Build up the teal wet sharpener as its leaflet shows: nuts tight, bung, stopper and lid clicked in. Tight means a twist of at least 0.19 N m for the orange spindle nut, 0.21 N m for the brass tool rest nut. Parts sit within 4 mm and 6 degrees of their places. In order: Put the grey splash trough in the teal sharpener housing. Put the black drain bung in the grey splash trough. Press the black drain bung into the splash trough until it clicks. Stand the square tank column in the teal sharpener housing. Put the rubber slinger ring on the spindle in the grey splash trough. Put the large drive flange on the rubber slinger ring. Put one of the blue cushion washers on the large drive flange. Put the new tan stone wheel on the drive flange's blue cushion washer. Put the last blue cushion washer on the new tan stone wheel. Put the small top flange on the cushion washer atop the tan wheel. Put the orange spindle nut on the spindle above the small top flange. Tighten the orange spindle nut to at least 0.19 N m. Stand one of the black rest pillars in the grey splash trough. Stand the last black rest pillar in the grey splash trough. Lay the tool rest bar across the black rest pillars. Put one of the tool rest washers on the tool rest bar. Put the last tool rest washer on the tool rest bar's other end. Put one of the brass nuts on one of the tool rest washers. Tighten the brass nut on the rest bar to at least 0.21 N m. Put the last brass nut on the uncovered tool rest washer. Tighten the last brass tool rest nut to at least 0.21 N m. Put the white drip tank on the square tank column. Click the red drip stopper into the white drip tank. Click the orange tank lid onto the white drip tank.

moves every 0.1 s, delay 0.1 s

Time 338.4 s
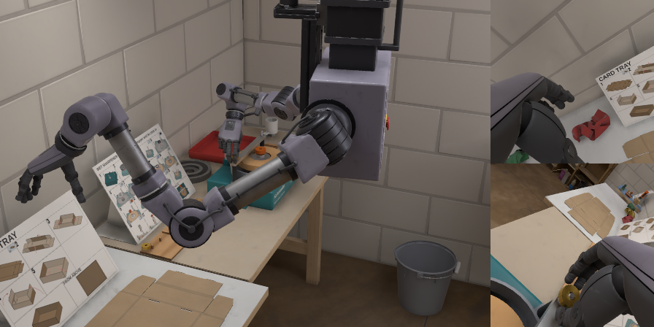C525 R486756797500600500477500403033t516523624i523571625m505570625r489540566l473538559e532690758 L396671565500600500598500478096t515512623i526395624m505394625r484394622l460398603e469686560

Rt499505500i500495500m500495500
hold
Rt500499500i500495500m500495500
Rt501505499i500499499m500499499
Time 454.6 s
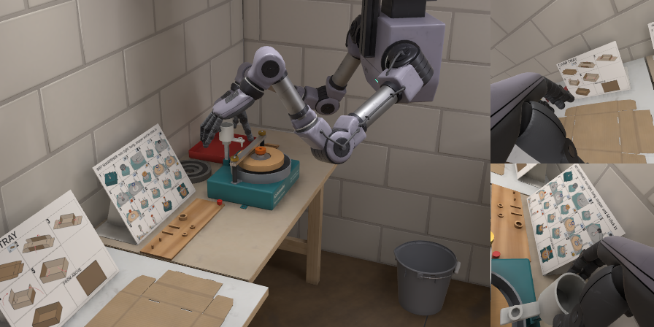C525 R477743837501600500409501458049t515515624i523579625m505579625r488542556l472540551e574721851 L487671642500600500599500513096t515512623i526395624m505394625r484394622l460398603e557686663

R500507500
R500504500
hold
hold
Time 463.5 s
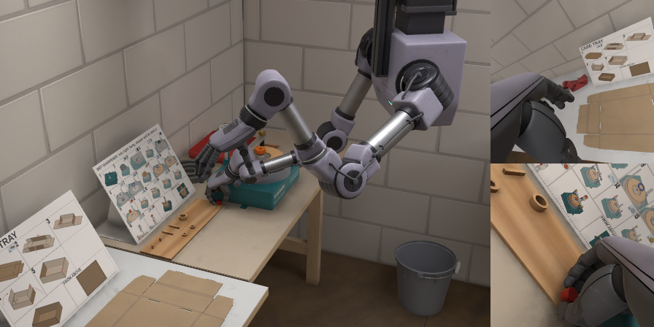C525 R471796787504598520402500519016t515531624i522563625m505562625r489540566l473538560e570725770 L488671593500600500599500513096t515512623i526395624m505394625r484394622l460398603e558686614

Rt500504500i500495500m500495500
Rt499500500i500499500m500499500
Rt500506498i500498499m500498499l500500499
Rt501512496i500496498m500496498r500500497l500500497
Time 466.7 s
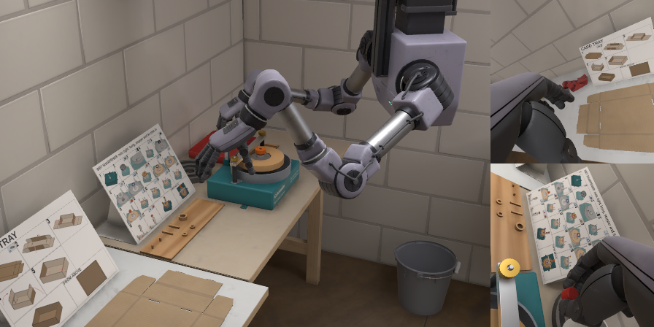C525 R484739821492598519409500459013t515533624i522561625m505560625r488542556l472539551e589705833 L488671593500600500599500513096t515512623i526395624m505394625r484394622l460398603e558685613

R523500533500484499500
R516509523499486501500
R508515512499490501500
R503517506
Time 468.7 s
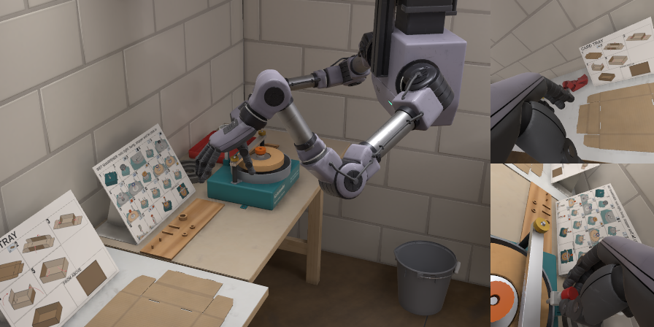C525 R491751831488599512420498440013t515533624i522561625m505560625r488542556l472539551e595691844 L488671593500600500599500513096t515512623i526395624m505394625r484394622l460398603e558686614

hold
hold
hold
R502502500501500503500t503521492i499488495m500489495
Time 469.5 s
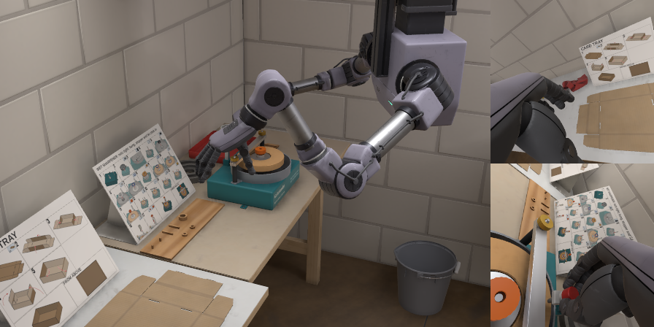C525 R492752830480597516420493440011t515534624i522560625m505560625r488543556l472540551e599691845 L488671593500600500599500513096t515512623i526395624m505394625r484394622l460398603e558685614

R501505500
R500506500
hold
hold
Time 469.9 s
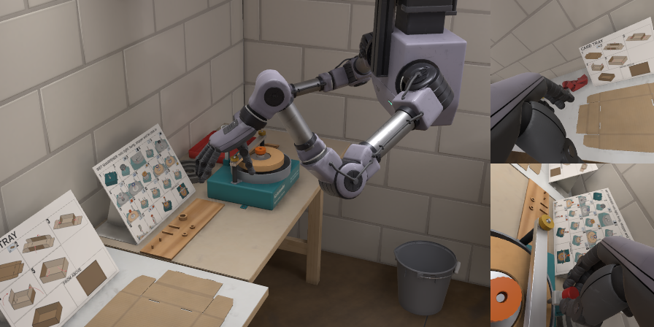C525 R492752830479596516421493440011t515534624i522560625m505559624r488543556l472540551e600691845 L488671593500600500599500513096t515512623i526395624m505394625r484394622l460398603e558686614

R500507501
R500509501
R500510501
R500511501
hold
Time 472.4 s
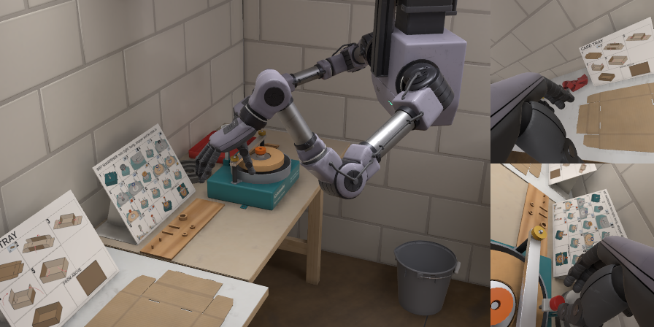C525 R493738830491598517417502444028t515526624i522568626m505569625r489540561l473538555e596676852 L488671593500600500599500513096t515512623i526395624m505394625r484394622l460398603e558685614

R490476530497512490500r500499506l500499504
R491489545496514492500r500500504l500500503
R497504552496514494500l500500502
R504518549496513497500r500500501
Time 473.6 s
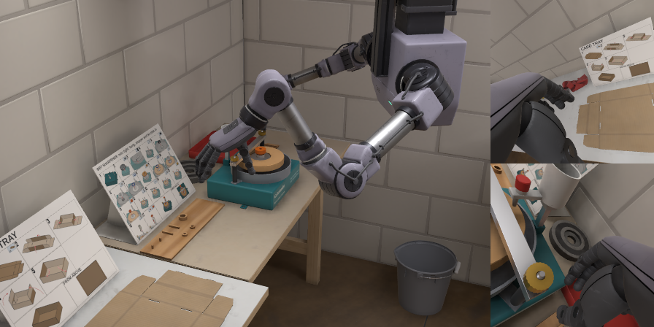C525 R509767872502600501401502487028t515525624i522568626m505569625r489540566l473538559e599680850 L488671593500600500599500513096t515512623i526395624m505394625r484394622l460398603e558685613

R531540514499508501500
R527534512499507501500
R521526509500506501500
R514517506
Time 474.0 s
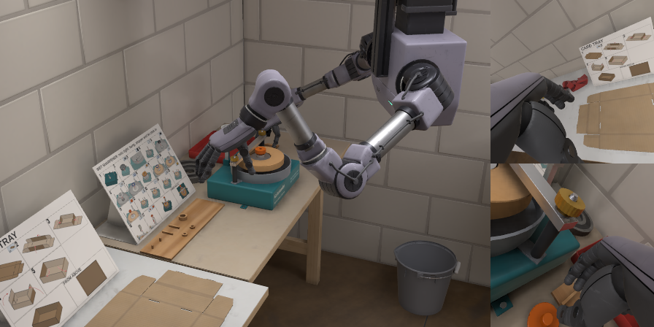C525 R520781877500600499400500497028t515525624i522568626m505569625r489540566l473538559e603688847 L488671593500600500599500513096t515512623i526395624m505394625r484394622l460398603e558686613

R508510503501502500500
R502503502
hold
hold
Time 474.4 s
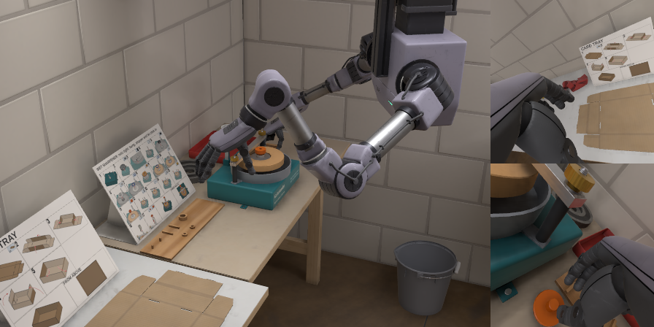C525 R522784878500600500400500499028t515525624i522568626m505569625r489540566l473538559e604689846 L488671593500600500599500513096t515512623i526395624m505394625r484394622l460398603e558686614

hold
R500508500t500499500
R500516500
R500520499
R500519499
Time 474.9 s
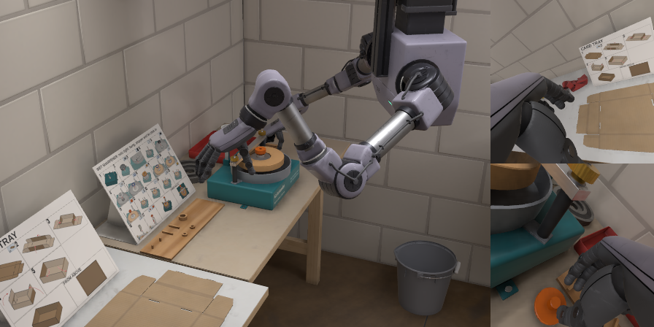C525 R522788878500600500400500499029t515525624i522568626m505569625r489540566l473538559e601694843 L488671593500600500599500513096t515512623i526395624m505394625r484394622l460398603e558686614

R499517500
R500515500
R500511500500500500500
R500507500
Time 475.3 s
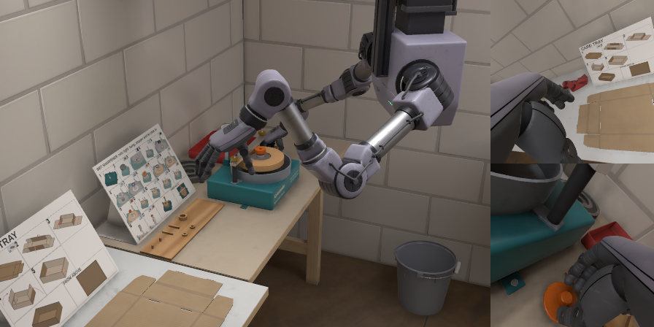C525 R522795878500600500400500499029t515525624i522568626m505569625r489540566l473538559e597700838 L488671593500600500599500513096t515512623i526395624m505394625r484394622l460398603e558686614

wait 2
Ri500501500
Rt500501500
Ri500498500m500499500
Rt500505500i500495500m500496500
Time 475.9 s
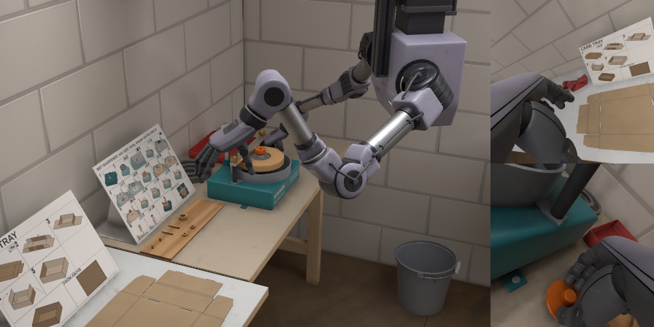C525 R522796878500600500400500499029t515525624i522569625m505569625r489540566l473538559e597700838 L488671593500600500599500513096t515512623i526395624m505394625r484394622l460398603e558686614

hold
Ri499494500m500496500
Rt500504500i499494500m500496500
Rt500504500i499494500m500496500
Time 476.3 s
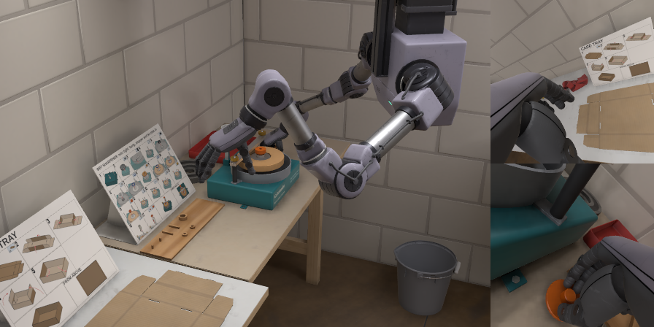C525 R522796878500600500400500499019t515529624i522563626m505564625r489540566l473538559e597700838 L488671593500600500599500513096t515512623i526395624m505394625r484394622l460398603e558686614

Rt500504500i499493499m500496500
Rt500499500i499493499m500496500
Ri500498500m500496501
Rm500496501
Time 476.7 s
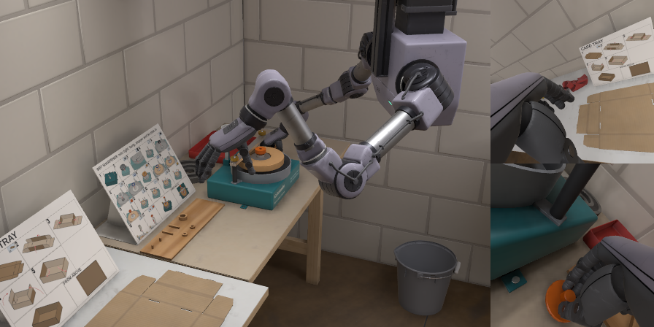C525 R522796878500600500400500499014t515529625i521558626m505559625r489540566l473538559e597700838 L488671593500600500599500513096t515512623i526395624m505394625r484394622l460398603e558686614

Rm500495500
Rm500494500
Rt501505499i500496499m500498499
Rt501512497i499494498m500497498r500500498l500500499
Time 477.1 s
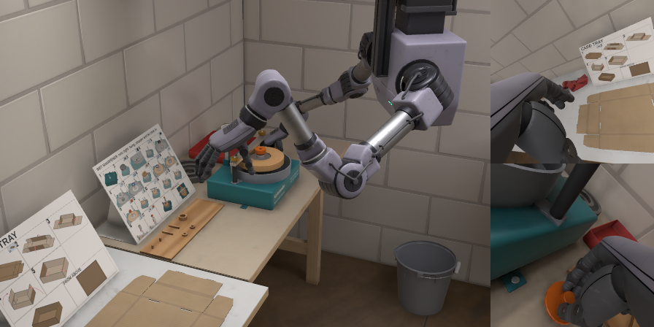C525 R522796878500600500400500499013t515528625i521557626m505555626r489540566l473538559e597700838 L488671593500600500599500513096t515512623i526395624m505394625r484394622l460398603e558686614

Rt502518495i499492497m500495496r500500497l500500497
hold
R500500500i499492497m500493497r500500497
R500494500m500493497r500500497l500500498
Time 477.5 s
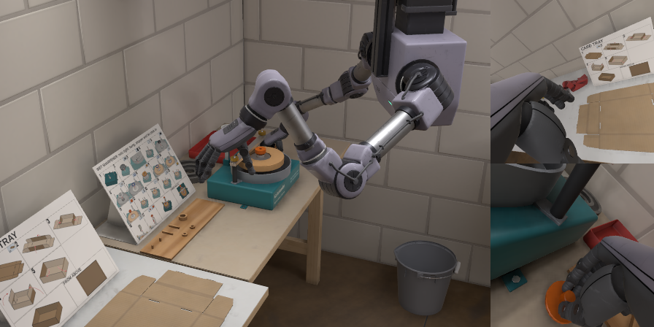C525 R522796878500600500400500499010t515531624i521556625m505555625r489540562l473538556e597700838 L488671593500600500599500513096t515512623i526395624m505394625r484394622l460398603e558686614

R499486500500499500500l500500498
R497478500500496499500i499491497r500500497l500500498
R494472500499493499500t501516495l500501498
R489464499499491499500r500501497l500501498
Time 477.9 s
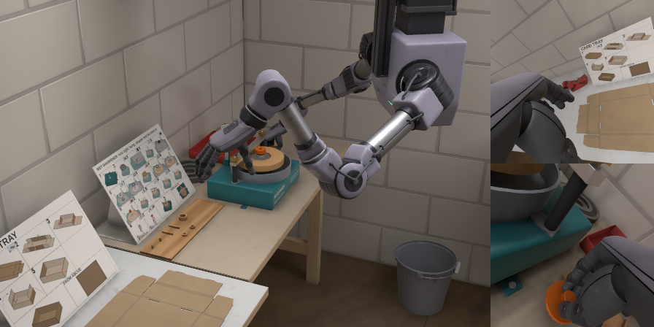C525 R521788878501600500400501493010t515531624i521556626m505555625r489540559l473538554e600694843 L488671593500600500599500513096t515512623i526395624m505394625r484394622l460398603e558685614

R484456499499490499500
R480453498499490499500l500501498
R478454496499490499500r500501499
R476455494499490498500
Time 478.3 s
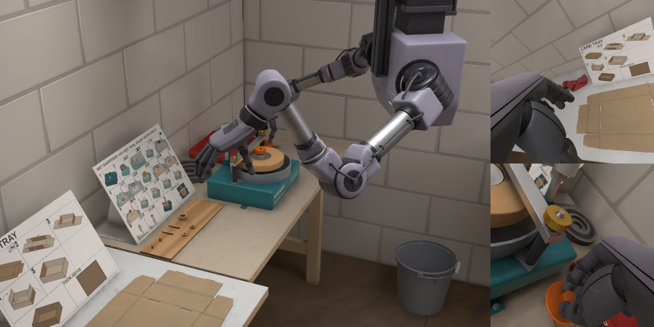C525 R513769877502600499402502479010t514531624i521556626m505555625r488541557l472539552e597680850 L488671593500600500599500513096t515512623i526395624m505394625r484394622l460398603e558685614

R474456493499490498500
R471458489499490500500r500502499l500501499
R470462484500490502500
R470467478501489503500
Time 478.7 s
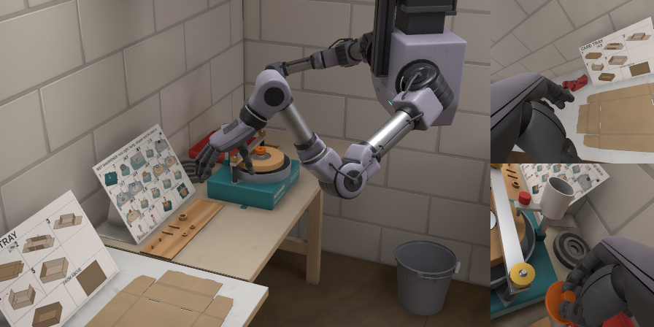C525 R501751872503600500407502464010t514531624i521556626m505555625r488543556l472540551e591674852 L488671593500600500599500513096t515512623i526395624m505394625r484394622l460398603e558686614

R470469474501488503500
R472471469501488503500
R475472466501488503500
R477473463501488503500
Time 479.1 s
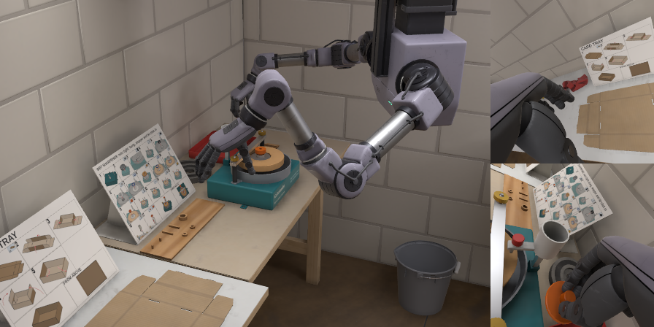C525 R489738859498600502414499448010t514531624i521556626m505555625r488543556l472540550e586677850 L488671593500600500599500513096t515512623i526395624m505394625r484394622l460398603e558686614

R479473461501487503500
R482476459501486502500
R485481460501486502500
R489492467501486501500
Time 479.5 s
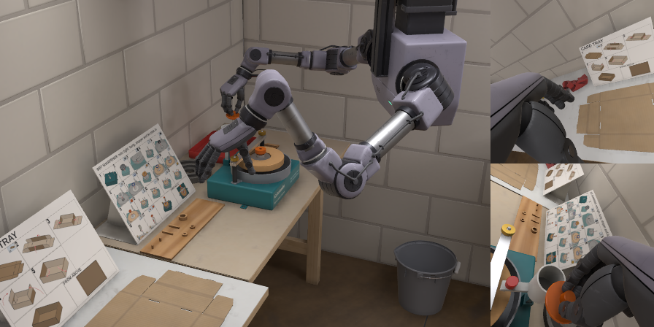C525 R482728842494600503426498432010t514531624i521556626m505555625r488543556l472540550e580683845 L488671593500600500599500513096t515512623i526395624m505394625r484394622l460398603e558686614

R493504478501489501500
R497513490500493501500
R499514497
R500509500
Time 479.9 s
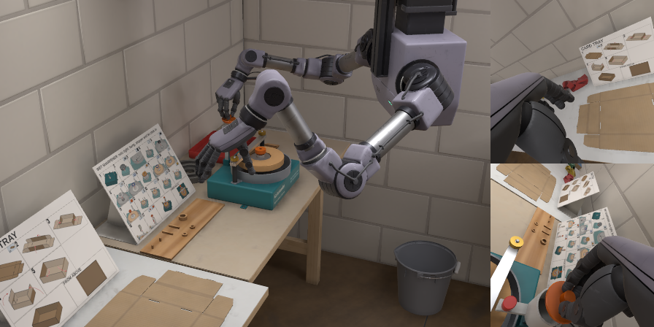C525 R480731836493600503434497425010t514531624i521556626m505555625r488543556l472540550e576689841 L488671593500600500599500513096t515512623i526395624m505394625r484394622l460398603e558686614

R500503500
hold
hold
R499501500499500499500
R499501500498500498500
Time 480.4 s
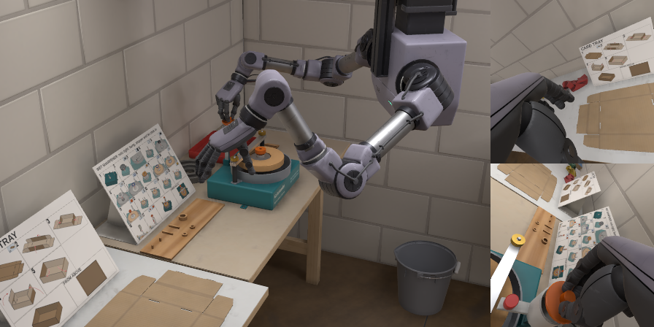C525 R480732836493600503434497425010t514531624i521556626m505555625r488543556l472540550e576690840 L488671593500600500599500513096t515512623i526395624m505394625r484394622l460398603e558686614

R499501500497500498500
R499501500497500498500
R499504500
R499506500499500499500
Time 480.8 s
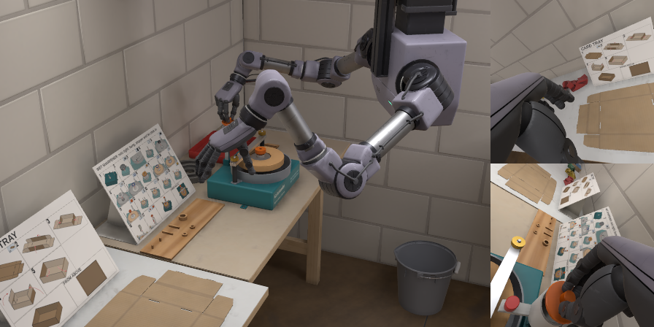C525 R479733836496600498434496425010t514531624i521556626m505555625r488543556l472540550e574691838 L488671593500600500599500513096t515512623i526395624m505394625r484394622l460398603e558686614

R499508500
R499508501
R499508500
R499508500
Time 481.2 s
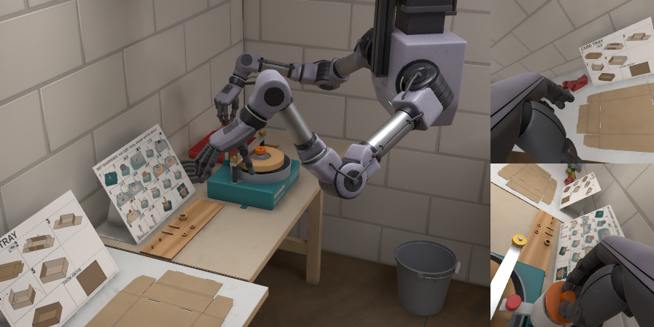C525 R479737836496600498434496425010t514531624i521556626m505555625r488543556l472540550e572692837 L488671593500600500599500513096t515512623i526395624m505394625r484394622l460398603e558686614

hold
hold
hold
R501502500t503520493i499489495m500492496l500500501
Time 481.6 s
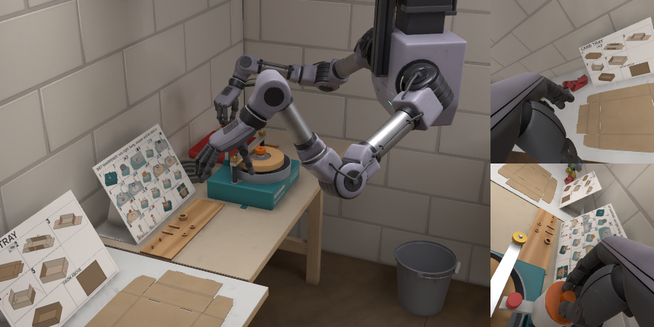C525 R479737836496600498434496425010t514531624i521556626m505555625r488543556l472540550e572693836 L488671593500600500599500513096t515512623i526395624m505394625r484394622l460398603e558686614

Rt505530487i499483492m500487493r500499501
R501504500t505535484i498481491m500485491
R500506500t505535484i498480491m500484491
R501507500
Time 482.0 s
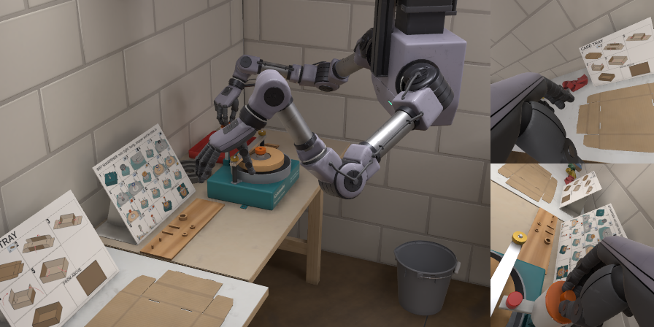C525 R478738836496600498434496425009t515532624i521556625m505555625r488543556l472541551e572693836 L488671593500600500599500513096t515512623i526395624m505394625r484394622l460398603e558685614

R501509499r500500499
R502509499
R502510499
hold
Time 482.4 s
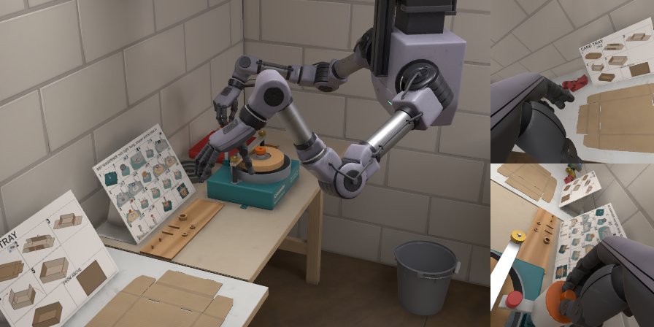C525 R478738837496600498434496425009t515532624i521556625m505556625r488543556l472541551e572693836 L488671593500600500599500513096t515512623i526395624m505394625r484394622l460398603e558686614

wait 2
R504507498t504531487i499483493m500485492l500500499
R504503498t503528489i499485494m500486493
R503501498t503525490i499486494m500487493
R502499499t503524491m500488494
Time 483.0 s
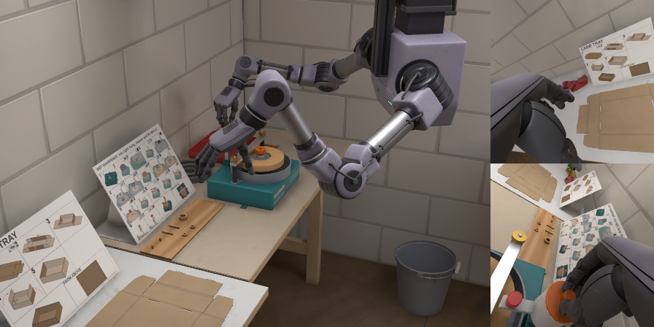C525 R479738836496600498434496425009t515532624i521556626m505556625r488542556l472540550e572693836 L488671593500600500599500513096t515512623i526395624m505394625r484394622l460398603e558686614

R501497500t503523492i499487495
R501496500t503522492m500489494
Rt503522493m500490495
R500499500t503521493i499488495
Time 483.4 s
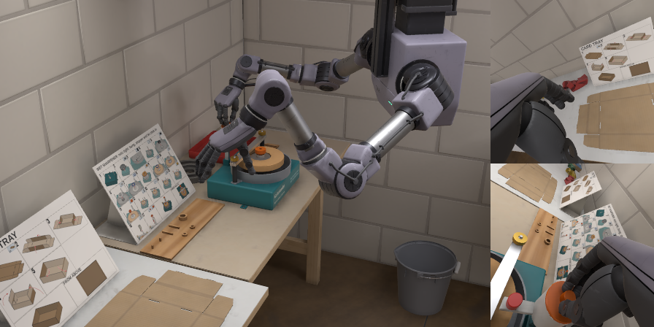C525 R479737836496600498434496425009t515531624i521556626m505555625r488542556l472540550e573692837 L488671593500600500599500513096t515512623i526395624m505394625r484394622l460398603e558685614

Rt502521493
hold
Rt502516495i499491497m500493497
R500502500t501505499i500497499m500497499
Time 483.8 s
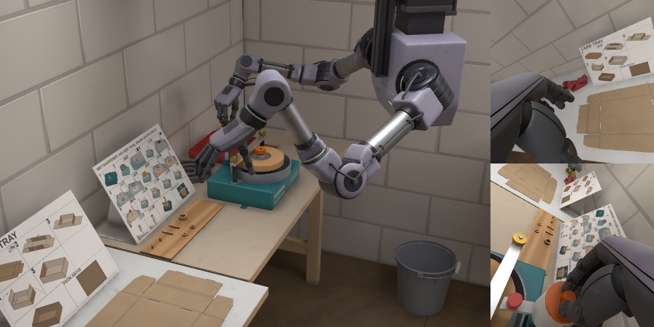C525 R479737836496600498434496425010t515531624i521556625m505555625r488542556l472540550e573692837 L488671593500600500599500513096t515512623i526395624m505394625r484394622l460398603e558685614

R500504500t500499500i500501500m500501500
R502503497501500498500
R504499494502500497500i500501500m500501500
R503499490501500497500t500500499i500501500m500501500
